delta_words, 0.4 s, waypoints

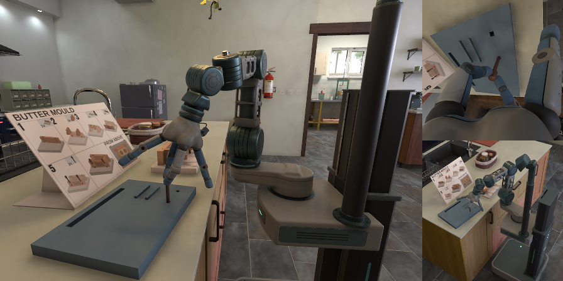R -112 224 518, -37 93 -10, 26 0 -97, 11, tips 0 -14 156, 116 0 145, 0 16 157, -115 0 145. Base. Camera 323, 0 24 97, 100 0 0

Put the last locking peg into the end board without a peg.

R right 1 up 42 away 59 cw 3 close 11t500518489i489500508m500471481r511500507 B500500500
